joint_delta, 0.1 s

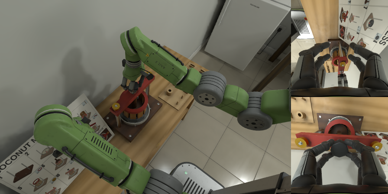R joints -15 26 61 27 117 152 36, 603 -62 270, 0 0 -100, -9 100 0, 23, tips 20 -19 145, 18 20 145, -18 22 146, -18 -21 145. L joints 11 6 83 30 133 153 -67, 571 221 295, 11 -26 -96, 99 2 11, 50, tips 19 33 146, 18 -33 146, -18 -34 146, -18 33 146. Torso joints 727. Base. Camera 293 300 928, 30 -45 -84, -78 -62 5

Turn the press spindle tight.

R500501501498498502501486t499506498i500490497m501490497r501511496 L500500500500500500500501t500500500i500500500m500500500r500500500 B500500500
